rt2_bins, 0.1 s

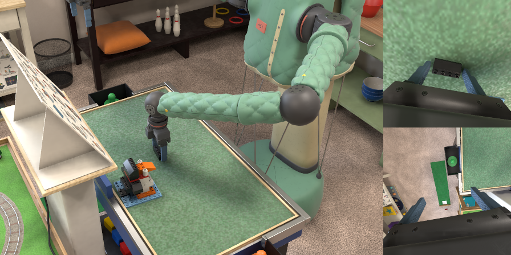R 774 -411 370, 0 0 -100, 0 100 0, 110. L 759 90 31, 0 0 -100, 22 98 0, 77. Base. Camera 1488 1254 1198, -48 -63 -61, -80 60 1

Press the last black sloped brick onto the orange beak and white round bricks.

0 128 128 128 128 128 128 0 127 128 128 127 127 128 168 128 128 128
